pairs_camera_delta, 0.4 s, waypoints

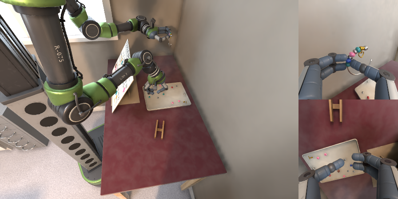R 34 -37 793, -3 64 77, -100 -4 0, 16, tips 0 -17 130, 12 16 130, -12 16 130. L 130 -390 848, 94 28 -20, -34 81 -47, 5, tips 0 12 128, 12 -11 130, -12 -10 130. Base. Camera 732, 2 -64 -77

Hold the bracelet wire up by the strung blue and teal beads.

R: position x=+0 y=-1 z=+0 grip=+1 thumb thumb_x=+0 thumb_y=+0 thumb_z=+0 index index_x=+0 index_y=+0 index_z=+0 middle middle_x=+0 middle_y=+0 middle_z=+0 | L: position x=+0 y=+0 z=+0 rotation rx=-0.2 ry=-0.3 rz=-0.3 grip=-5 thumb thumb_x=+0 thumb_y=-4 thumb_z=-3 index index_x=+0 index_y=+4 index_z=-2 middle middle_x=+0 middle_y=+5 middle_z=-2 | base forward=+9 left=-1 turn_left=+1.3
